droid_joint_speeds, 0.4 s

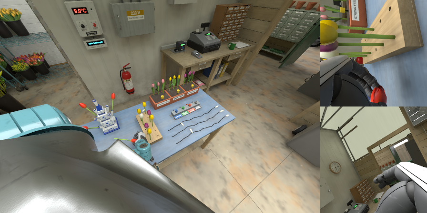R joints 95 50 -38 126 -127 79 -61, 435 -153 854, 57 79 -22, 81 -51 27, 96, tips 15 -12 123, 21 106 124, 4 106 125. L joints -20 15 -21 99 -49 -78 46, 239 357 77, -26 61 -75, -92 -39 0, 22, tips 15 -29 124, 21 -65 125, 4 -65 125. Torso joints 522. Base. Head 34 49. Camera 83 44 777, 55 37 -75, 56 -83 0

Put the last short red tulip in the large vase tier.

[0.00, 0.00, 0.00, 0.00, 0.00, 0.00, 0.00, 0.00, 0.000, 0.000, 0.000, 0.000, 0.000, 0.000, 0.000, 0.000, 0.000, -0.40, 0.31, 0.28, 0.63, 0.35, 0.13, 0.12, 0.93, 0.000, 0.000, 0.000, 0.000, 0.000, 0.000, 0.000, 0.000, 0.000, 0.000, 0.000, 0.000, 0.000, 0.00, 0.00]
